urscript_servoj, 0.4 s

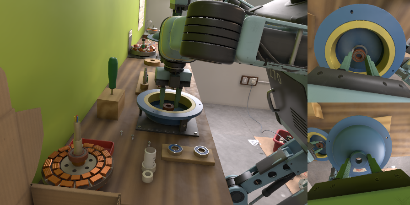R joints 152 60 -99 111 -68 102 43, 440 -306 273, 0 0 -100, 16 -99 -1, 49. L joints 126 8 -103 98 -86 76 7, 442 -32 59, 1 -1 -100, -99 -14 -1, 38. Torso joints 375. Base. Camera 484 689 387, 1 -91 -42, -99 -5 9
servoj([2.6464, 1.0429, -1.7205, 1.9323, -1.1792, 1.7838, 0.7474]) # right
rq_move(142) # right
servoj([2.1946, 0.1381, -1.8059, 1.7071, -1.4978, 1.3309, 0.1178]) # left
rq_move(166) # left
set_torso([0.375])
set_base([0.000, 0.000, 0.0000])

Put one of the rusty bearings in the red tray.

servoj([2.6482, 1.0409, -1.7192, 1.9307, -1.1772, 1.7860, 0.7485]) # right
rq_move(165) # right
servoj([2.2585, 0.2166, -1.7451, 1.7092, -1.4270, 1.4039, 0.0231]) # left
rq_move(252) # left
